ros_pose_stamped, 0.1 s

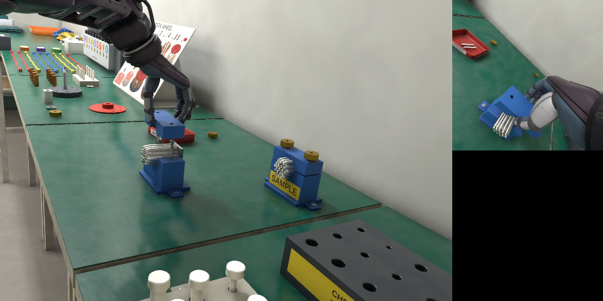R 528 -256 129, 0 0 -100, 100 -8 0, 34, tips 13 14 105, 18 60 105, 3 60 106, -10 61 102, -23 54 92. Base. Camera 201 -871 312, 58 75 -32, 81 -58 11
pose: {position: {x: 0.5279, y: -0.2564, z: 0.1291}, orientation: {x: -0.733, y: -0.680, z: 0.001, w: 0.000}}
gripper: {position: 0.0342}
thumb: {thumb_x: 0.0128, thumb_y: 0.0136, thumb_z: 0.1048}
index: {index_x: 0.0179, index_y: 0.0605, index_z: 0.1054}
middle: {middle_x: 0.0026, middle_y: 0.0603, middle_z: 0.1058}
ring: {ring_x: -0.0102, ring_y: 0.0608, ring_z: 0.1019}
little: {little_x: -0.0233, little_y: 0.0540, little_z: 0.0917}
base: {forward: 0.0000, left: 0.0000, turn_left: 0.000}

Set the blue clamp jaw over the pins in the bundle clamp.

pose: {position: {x: 0.5294, y: -0.2563, z: 0.1291}, orientation: {x: -0.736, y: -0.678, z: 0.001, w: 0.000}}
gripper: {position: 0.0196}
thumb: {thumb_x: 0.0140, thumb_y: 0.0419, thumb_z: 0.0969}
index: {index_x: 0.0172, index_y: 0.0432, index_z: 0.1004}
middle: {middle_x: 0.0029, middle_y: 0.0495, middle_z: 0.1026}
ring: {ring_x: -0.0106, ring_y: 0.0582, ring_z: 0.1011}
little: {little_x: -0.0232, little_y: 0.0539, little_z: 0.0916}
base: {forward: 0.0001, left: 0.0000, turn_left: 0.000}
